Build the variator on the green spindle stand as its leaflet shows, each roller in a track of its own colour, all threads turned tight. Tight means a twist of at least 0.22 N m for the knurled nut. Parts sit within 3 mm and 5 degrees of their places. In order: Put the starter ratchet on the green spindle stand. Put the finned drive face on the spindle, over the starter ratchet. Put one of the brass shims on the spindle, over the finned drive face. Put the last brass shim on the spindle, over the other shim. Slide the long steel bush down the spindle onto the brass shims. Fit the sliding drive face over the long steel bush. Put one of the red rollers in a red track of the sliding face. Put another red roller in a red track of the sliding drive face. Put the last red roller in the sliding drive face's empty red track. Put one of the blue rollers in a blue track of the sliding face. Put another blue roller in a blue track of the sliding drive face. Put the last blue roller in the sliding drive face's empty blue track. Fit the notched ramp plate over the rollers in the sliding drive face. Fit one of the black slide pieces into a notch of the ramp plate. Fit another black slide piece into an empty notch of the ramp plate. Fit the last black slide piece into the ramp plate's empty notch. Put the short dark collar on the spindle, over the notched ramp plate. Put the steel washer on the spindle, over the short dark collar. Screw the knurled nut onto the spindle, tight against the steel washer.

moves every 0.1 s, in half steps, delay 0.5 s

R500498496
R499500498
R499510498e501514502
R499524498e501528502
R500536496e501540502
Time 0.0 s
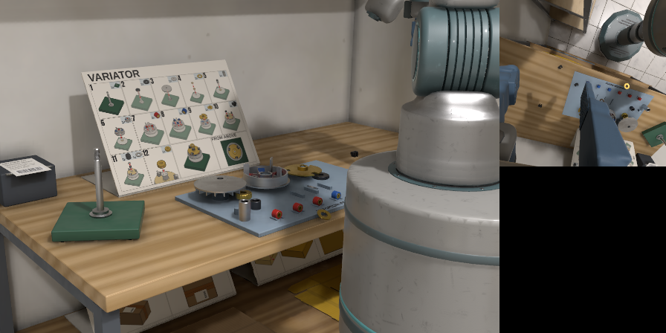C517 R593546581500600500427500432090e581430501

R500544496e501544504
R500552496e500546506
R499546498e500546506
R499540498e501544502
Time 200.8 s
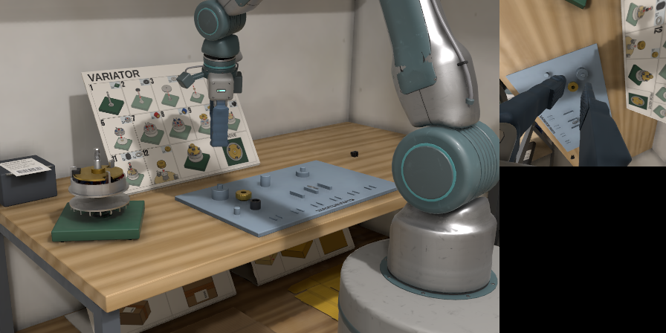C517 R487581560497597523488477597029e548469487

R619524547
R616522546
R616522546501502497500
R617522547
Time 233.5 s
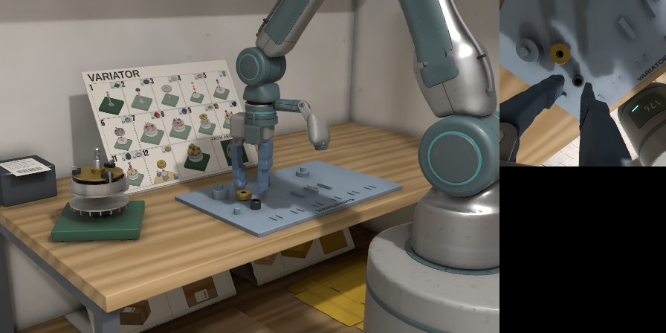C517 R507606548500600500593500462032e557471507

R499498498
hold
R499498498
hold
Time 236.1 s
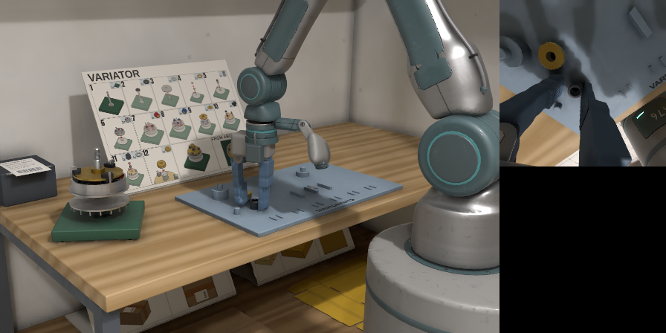C517 R507614549500600500593500462032e552474511

R492476497
R477454491
R450436483
R424432475
R403432471
R395436467
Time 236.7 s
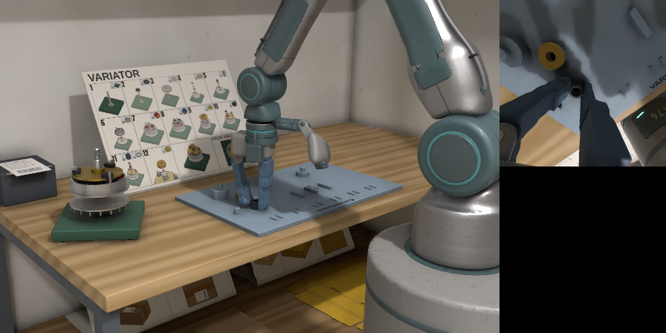C517 R507614549500600500593500462022e552474511

R393440466
R393442466
R393444466
R393444466
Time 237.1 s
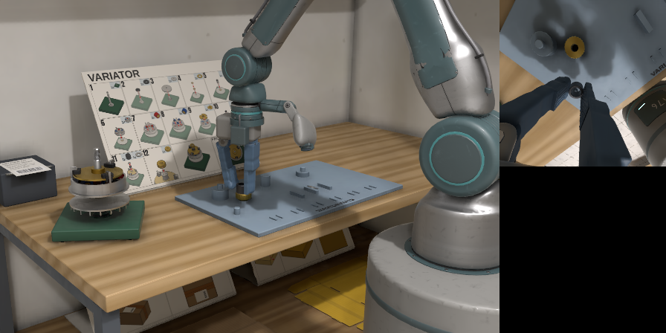C517 R497603546501600500592500462022e553472506

R393444466
R393444466
R395448467
R401454469
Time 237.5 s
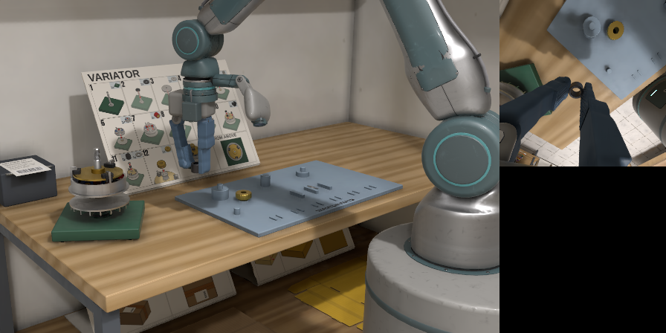C517 R474590538501600500592499462022e546474502

R415464475
R434476478
R458494486
R478506493
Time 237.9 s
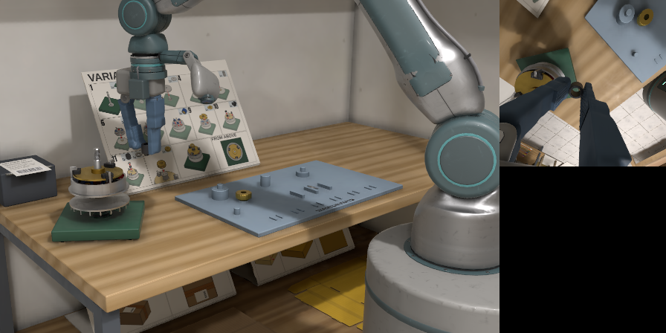C517 R451579531501600500592499462022e535480500

R493508498
R500502500
hold
hold
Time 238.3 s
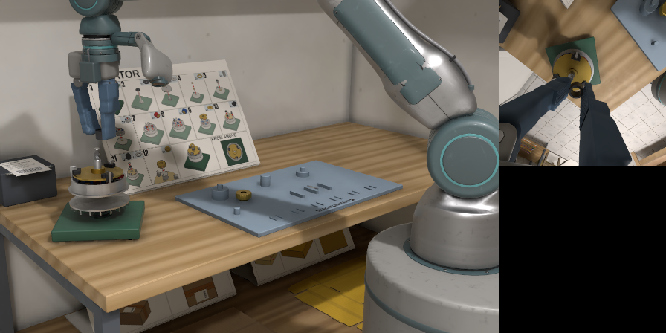C517 R432572525501600500592499462022e523489499

hold
hold
R504496500
hold
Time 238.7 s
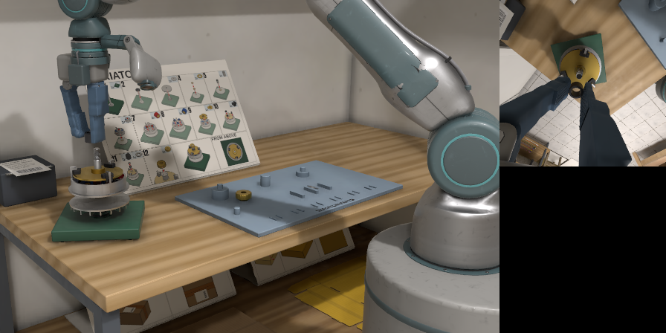C517 R429573524500600500592500462022e520491499

R504496500
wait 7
R507504512
R510510522
R510516520
R507518508
R504522500
R503526501
R503530501
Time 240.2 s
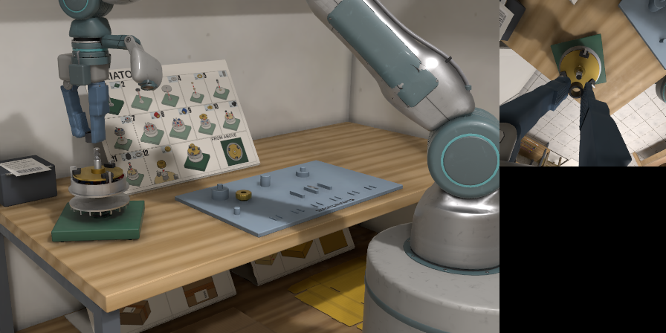C517 R429573525500600500593500462022e520491500

R503530501
R504528499
R502522499
R504512499
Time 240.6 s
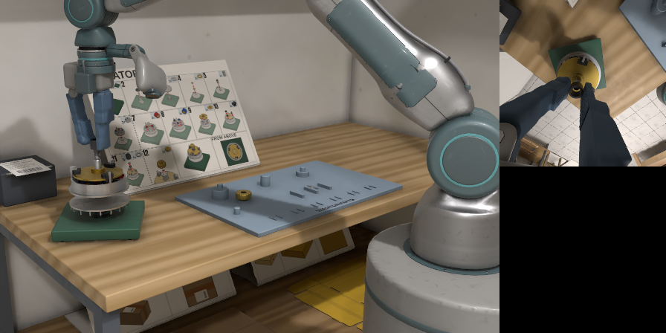C517 R431578528500600500592500462022e520492501

hold
hold
hold
R502498499500500500510
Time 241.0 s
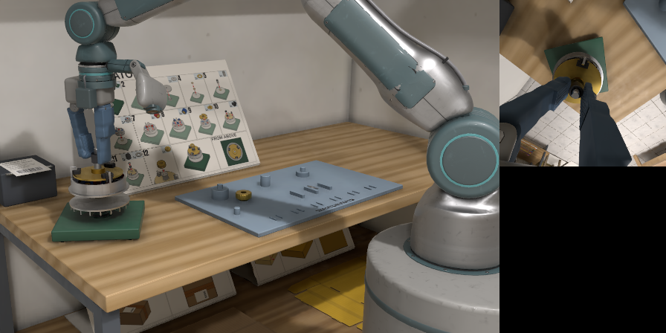C517 R430585528500600500592500462022e519493502

R503498501500500500508
hold
hold
hold
hold
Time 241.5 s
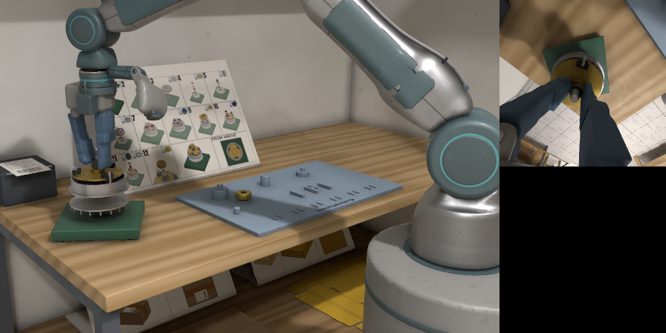C517 R431587528500600500592500462022e518493502

hold
R504478499
R509456501
R527436509
R550432519499498498500
R580450536499496496500
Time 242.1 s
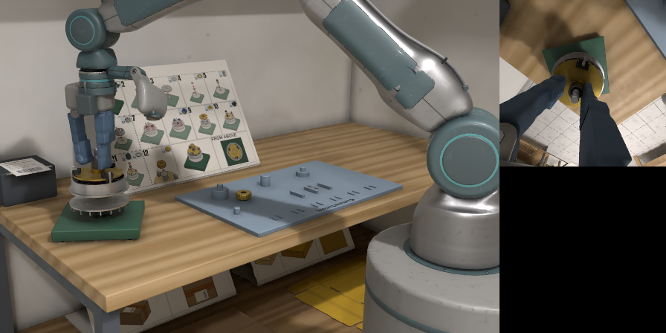C517 R431587528500600500592500462030e518494502

R604480548499494496500
R615506555498492494500
R617520554500492494500
R614530553500494494500
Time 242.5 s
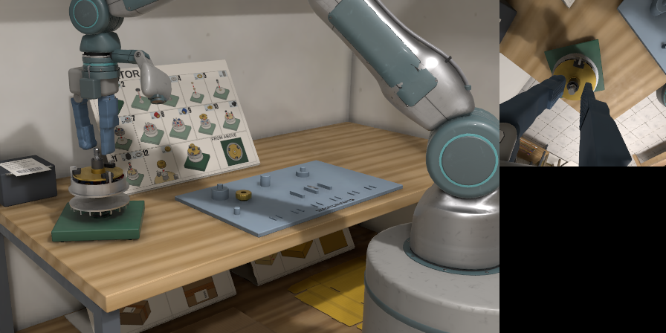C517 R434578529500600500593500462030e521491501

R614534553500494494500
R614536553500494494500
R614536553500494494500
R614536553500494494500
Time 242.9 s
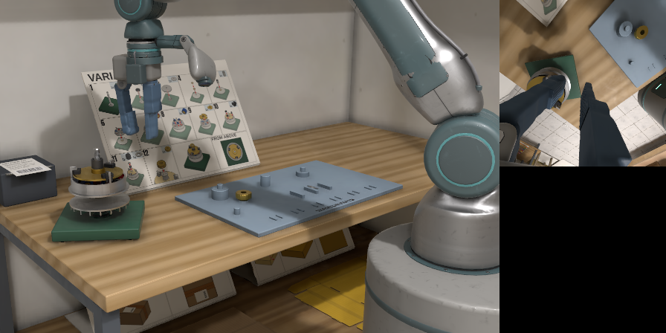C517 R455575539503600499594497467030e535481503

R614534553500492494500
R614536553499492492500
R614536553499494492503
R612536553500494494500
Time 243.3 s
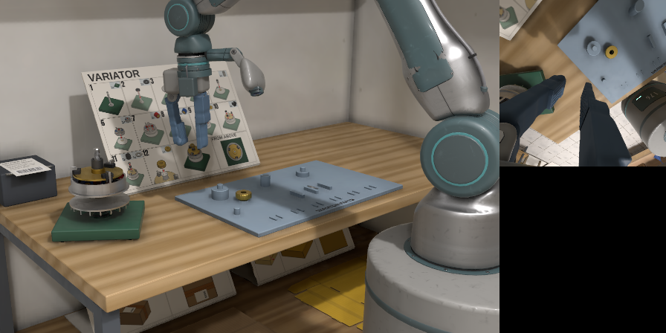C517 R478583551506600498596493471030e546475506

R612536553500494494500
R610538552502492493500
R605538550502494493500
R591534542500494496500
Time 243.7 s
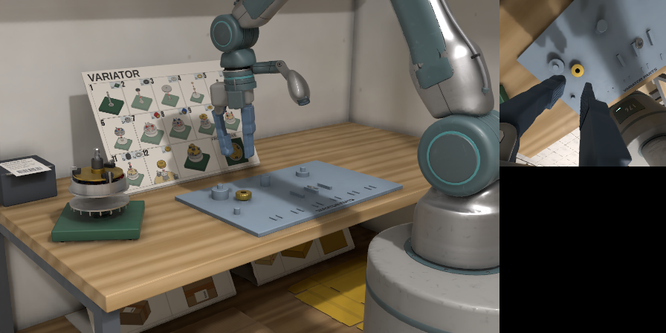C517 R502591562511599497597489477030e554473510

R573530534500496496500
R552530525
R534528517502498495500
R520516507501498497500
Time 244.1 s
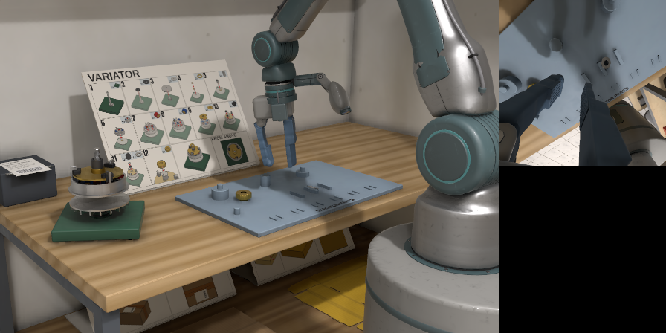C517 R525599573514599497597486482033e560473517

R507504502
hold
hold
hold
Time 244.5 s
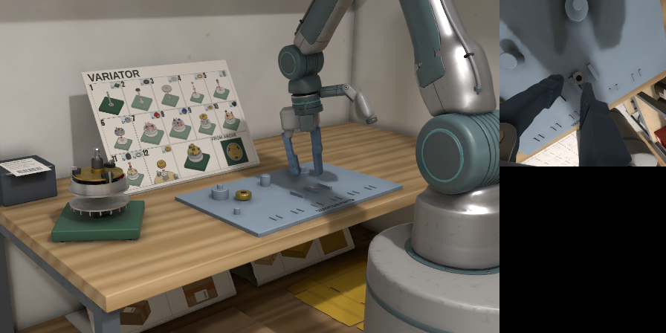C517 R539606580516599497597484484033e563475523

hold
R499498496
R496498495
hold
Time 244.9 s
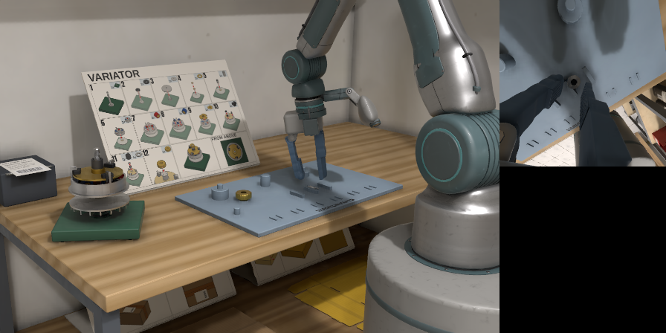C517 R541608581517599497597483485033e563476525

hold
hold
hold
hold
hold
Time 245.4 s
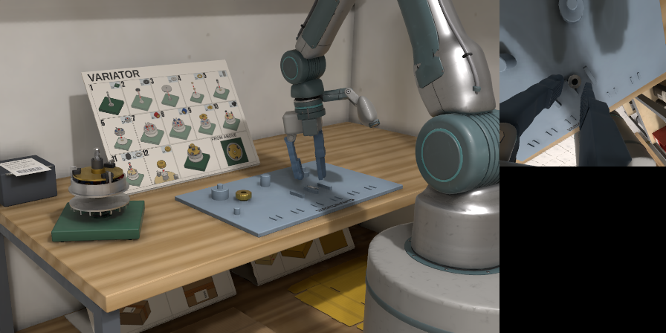C517 R540608581517599497597483484033e563476525

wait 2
R502498499500514500500
R504498499500532500500
R506498498500546500500
R506496498500554500500
R504496499500558500500
R504498499500556500500
R503498497500546500500
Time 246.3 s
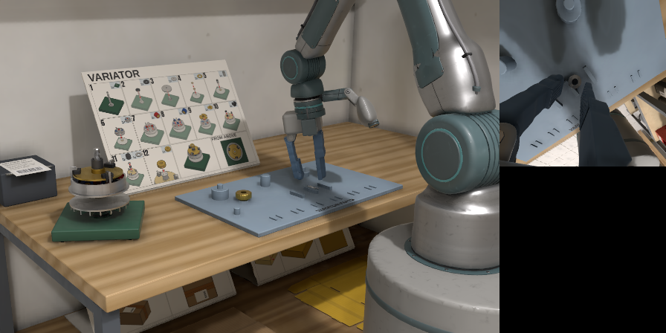C517 R540608581517599496596483478033e563476525

R503498497500534500500
R501498497500518500500
hold
hold
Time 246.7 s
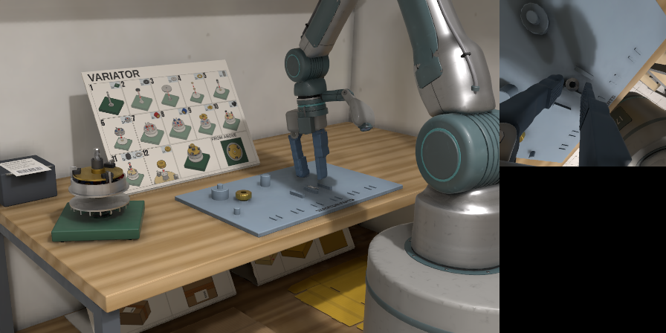C517 R541608581514599490580483442033e564477527

hold
hold
hold
hold
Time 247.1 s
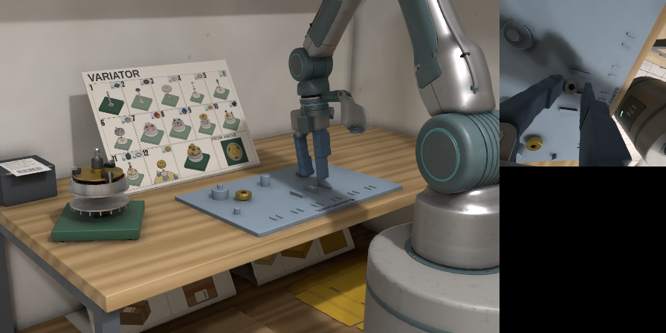C517 R542608581512598487566483427033e565477528

hold
R500510500500498500500
R500522500500496500500
R499526498
R499520498500498500494
R499514496
R497508497
hold
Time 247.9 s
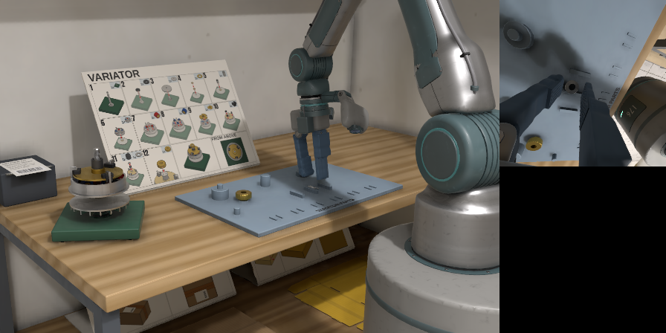C517 R541609581512598487567483427033e565477529

hold
R501500497
R501502497
hold
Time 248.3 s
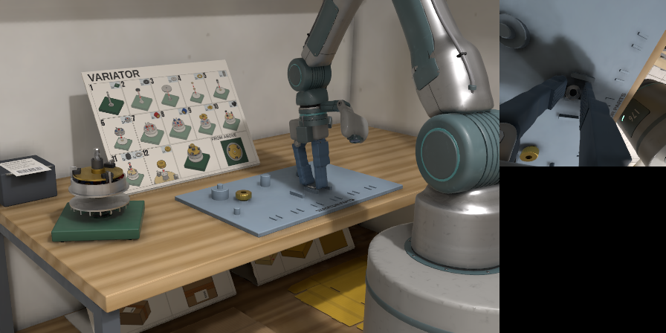C517 R541614581512598487568482429027e563480532

hold
hold
R499502498
R499504498
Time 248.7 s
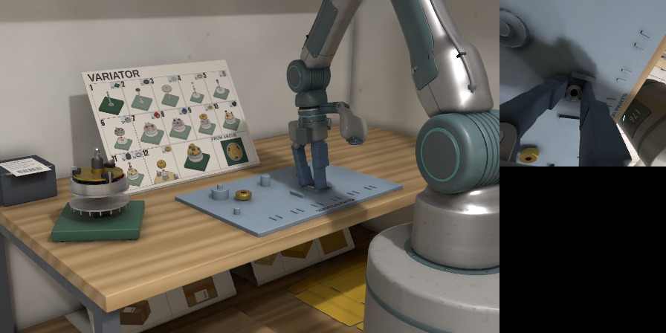C517 R541614581512598487568482429027e563480532

R501498497
hold
hold
hold
hold
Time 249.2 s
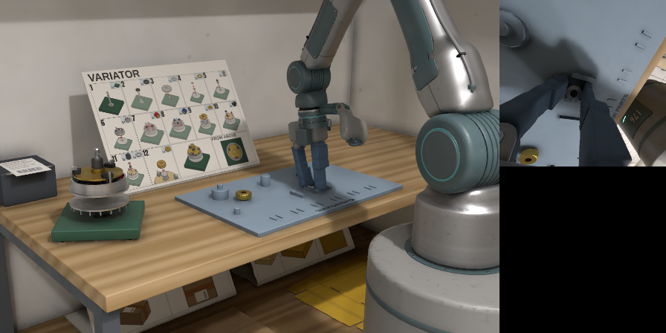C517 R541615581512598487568483429026e563480532

hold
R499498498500500500496
R499500498
hold
R501500497
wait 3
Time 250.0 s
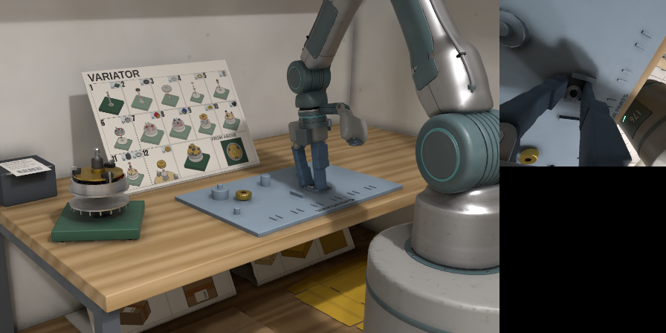C517 R541615581512598487568482429027e563480532

hold
R493478492502500499500
R480458486504498499500
R449444472505494496500
R420444458505490496500
R402448450507486495500
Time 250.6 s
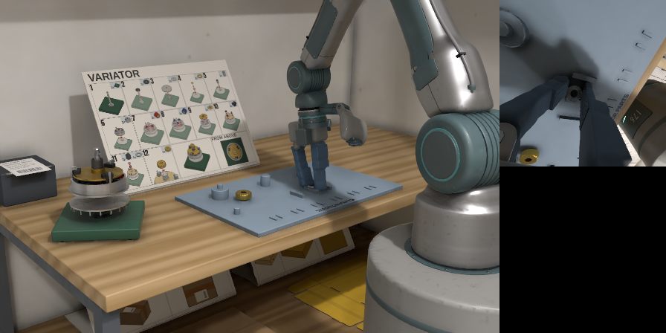C517 R541615581512598487568483429025e563480532

R396452446509486495500
R395456444507486495500
R393458444507486495500
R394460446507486495500
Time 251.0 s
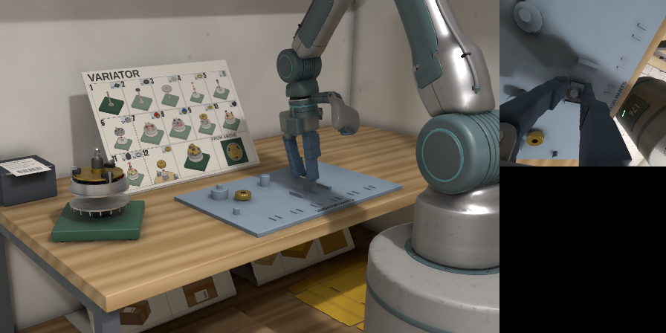C517 R533607577514599490570483430025e562477526

R393460444507486495500
R393460444507486495500
R394460446507484495500
R392462447507484495500
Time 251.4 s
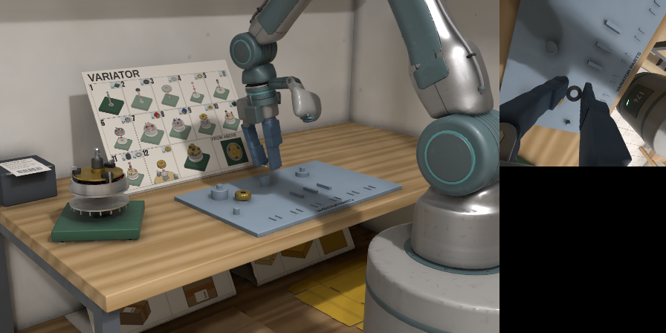C517 R511597566519598498576484437025e555475516

R394462446507486497500
R394460446509486496500
R394460446509486495500
R394462446507486495500
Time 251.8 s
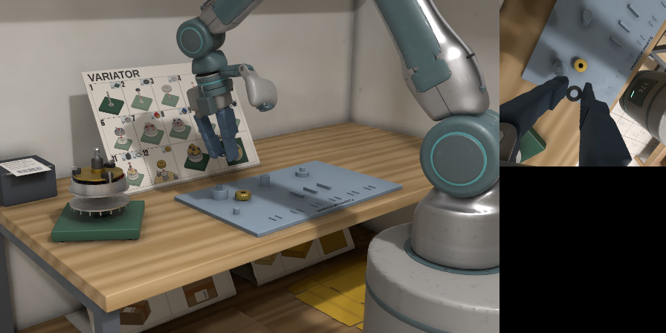C517 R488589554523597506581484444025e545476508

R395464448507484495500
R397464449507484495500
R400468452509486496500
R416476459507488497500
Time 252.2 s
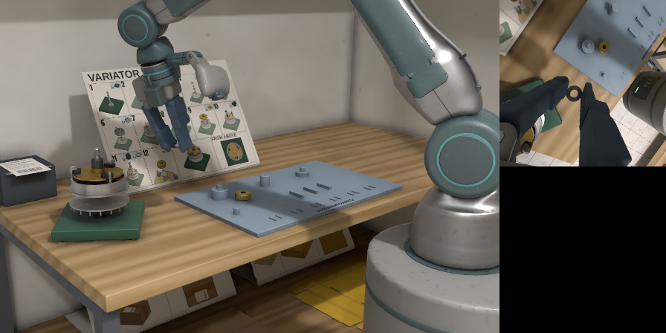C517 R465581542526595515586484452025e533481503

R434486467506490498500
R459502482
R477512490502496499500
R493510498
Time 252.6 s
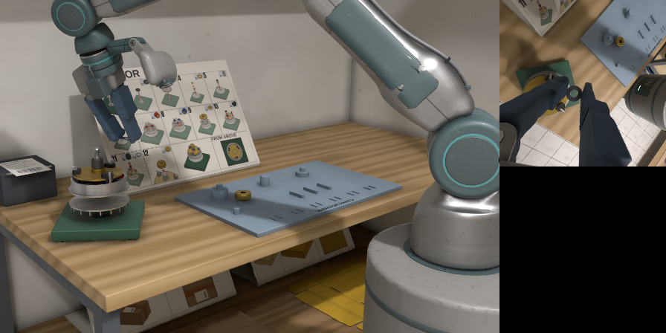C517 R443573531528593523590482461025e518492497

hold
hold
hold
hold
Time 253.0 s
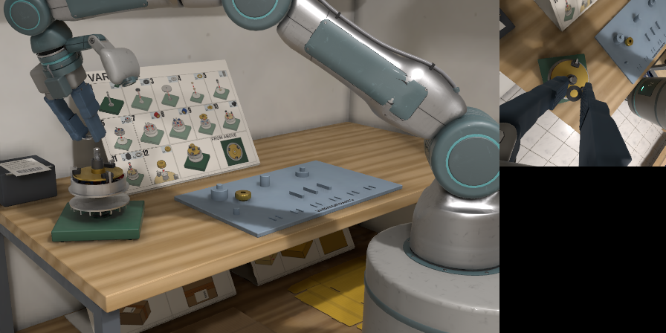C517 R430572524529592528592482465025e506505493

hold
R505496502
R507496502
hold
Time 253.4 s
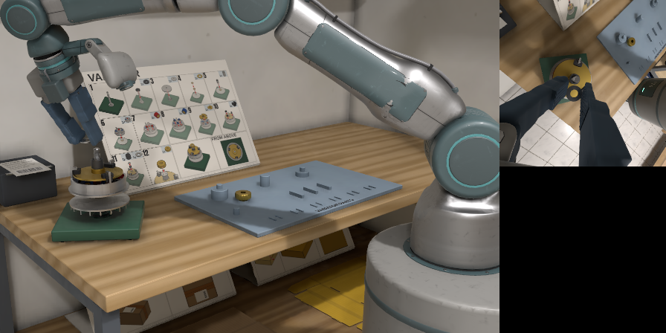C517 R429573524529592528592482466025e505507493

hold
hold
hold
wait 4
R509502512
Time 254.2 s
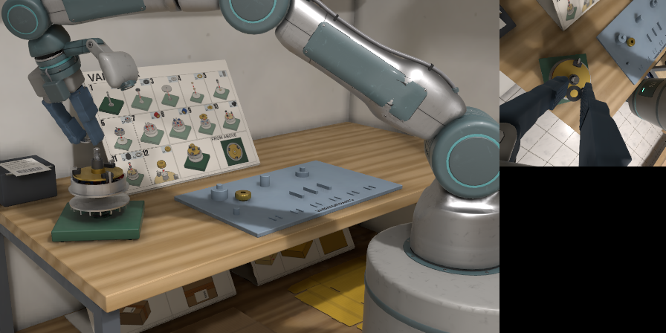C517 R429573524529592528592482466025e505506493

R516508524
R517510528
R515510522
R509512512
R506516504
R502520499
R502522499
R504522499
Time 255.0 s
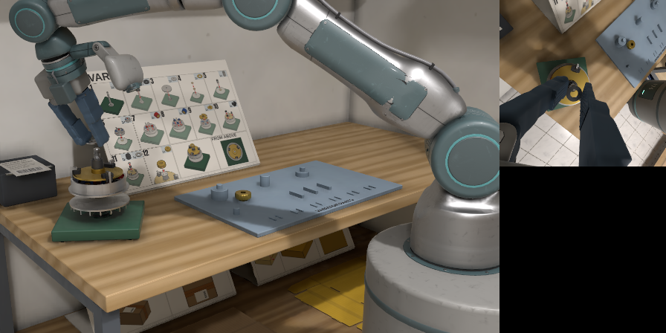C517 R431575528529592528592482466025e507505495

R504518500
hold
R503502501
hold
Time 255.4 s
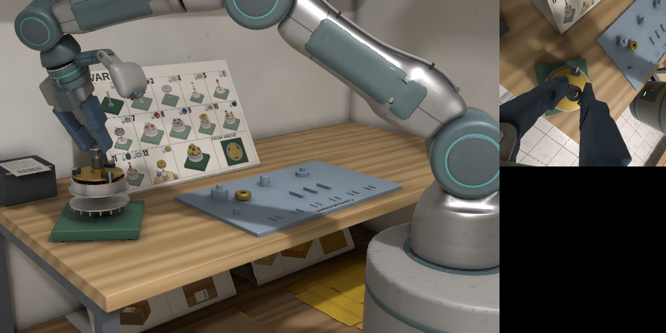C517 R432579530529592528592482466025e507505495

hold
hold
R504498499500500500507
hold
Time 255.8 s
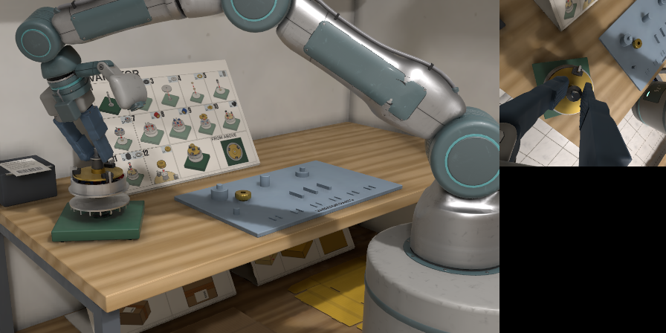C517 R432583530529592528592482466025e506506495

hold
hold
hold
hold
R504478500
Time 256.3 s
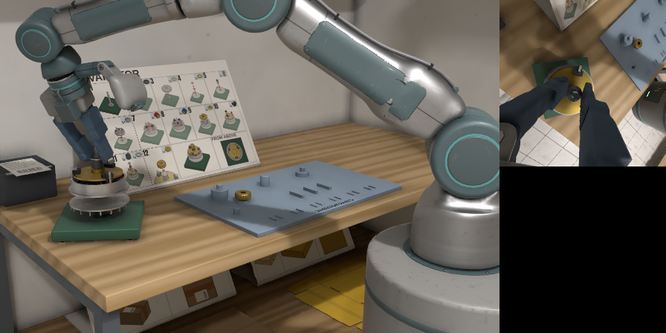C517 R432583530529592528592482466025e506506495

R511458500499502503500
R526444507498508505500
R548444518498516507503
R576468531496526512500
R598500538494536517504
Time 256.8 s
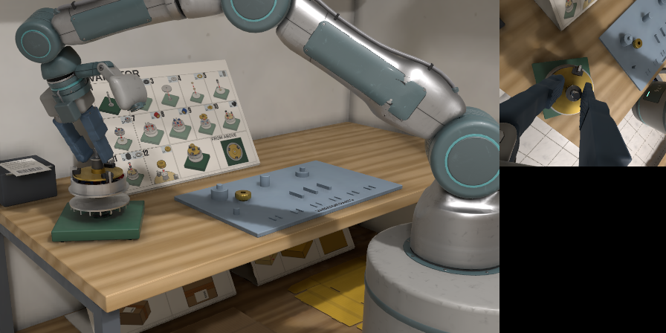C517 R432583530529591528592482466032e506506495

R608528542494540517500
R606544541494540517500
R603552540494540517500
R603554540494540517504
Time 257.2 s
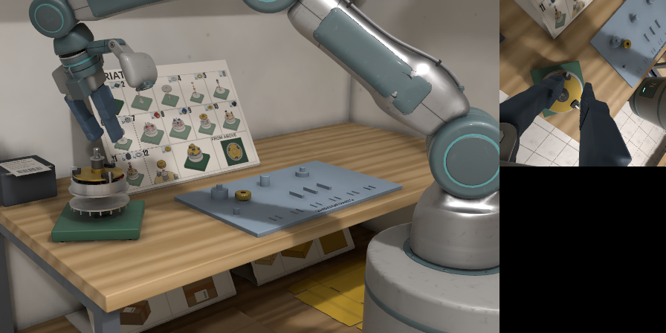C517 R438573532527593525590485459035e512499496

R603554540494538517500
R601556541494538517500
R599556539493538515500
R594556539493536515500
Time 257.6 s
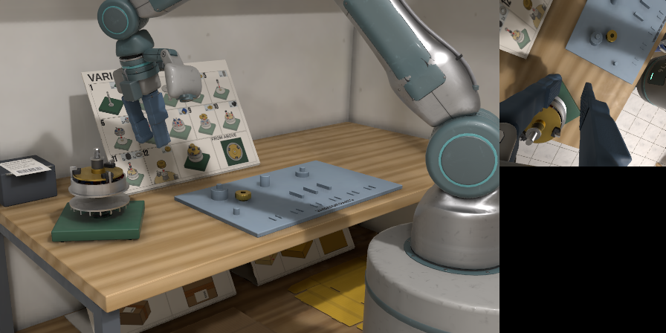C517 R460580542520597514576494435036e529484501

R579548532496530512500
R563542525497522510503
R545536517498516507500
R532532511500512504500
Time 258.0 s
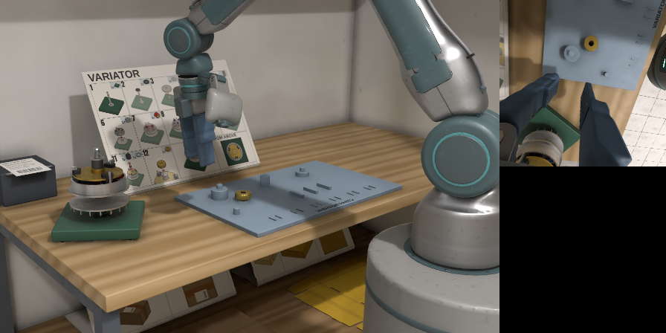C517 R481592550510599505555499416040e543477506

R517518506
hold
hold
hold
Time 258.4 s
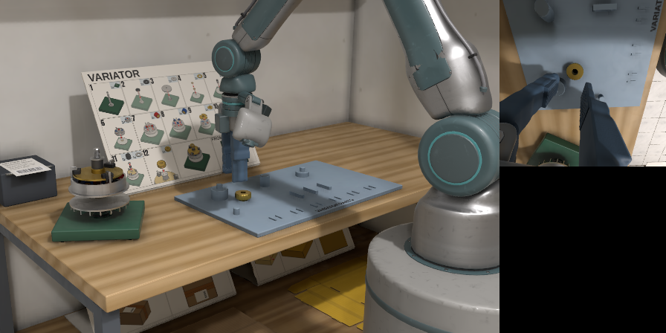C517 R496603557501600500537500407040e550475511

hold
hold
hold
hold
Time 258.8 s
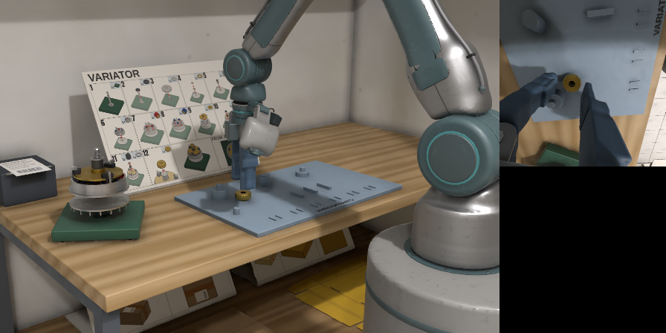C517 R499607559500600500533500406043e551475513

R499498498
hold
hold
hold
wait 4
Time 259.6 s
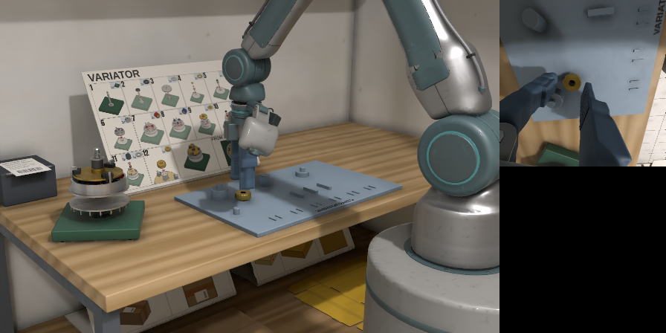C517 R499607558500600500533500406043e551475513

hold
R500510500
R500520500
R500526500
R500522500
R501520502
R501518502
R501510502
R502502499
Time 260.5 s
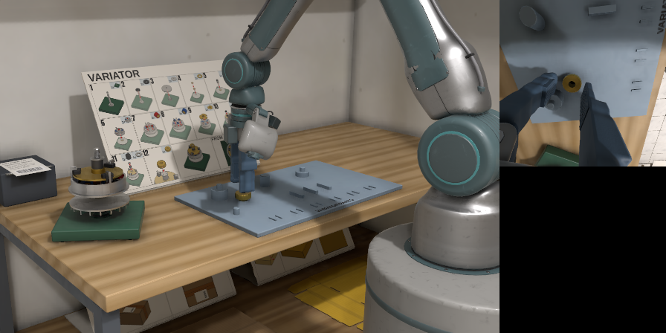C517 R499609559501600500533500406043e550476514

hold
hold
R502498499501500502484
hold
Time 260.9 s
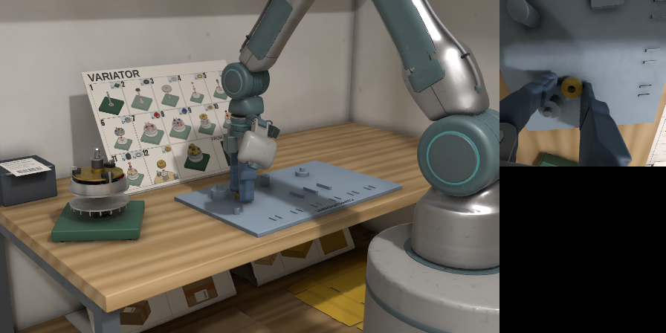C517 R499614559501600500533500406043e547478517

hold
hold
hold
hold
